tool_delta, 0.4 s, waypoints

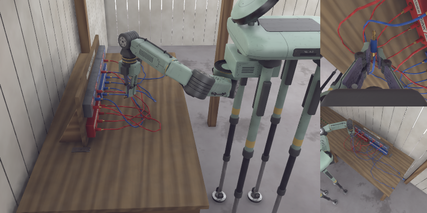R -130 735 1220, -2 100 -5, -86 1 51, 12. Base. Camera 938, 1 56 83, 100 -1 0

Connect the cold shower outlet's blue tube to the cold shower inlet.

R468567495497500554488 B500500500
